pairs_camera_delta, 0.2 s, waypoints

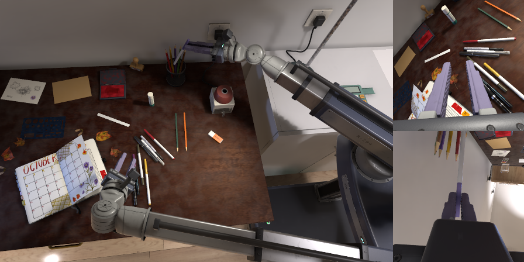R -26 -303 945, -92 -23 32, -35 85 -39, 8. L -218 91 847, 0 -47 88, 78 55 29, 24. Camera 991, 7 -40 -91

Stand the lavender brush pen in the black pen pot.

R: position x=-16 y=+7 z=+21 rotation rx=-1.1 ry=+5.6 rz=-2.0 grip=-8 | L: position x=+0 y=+0 z=+0 rotation rx=-0.1 ry=+0.0 rz=+0.0
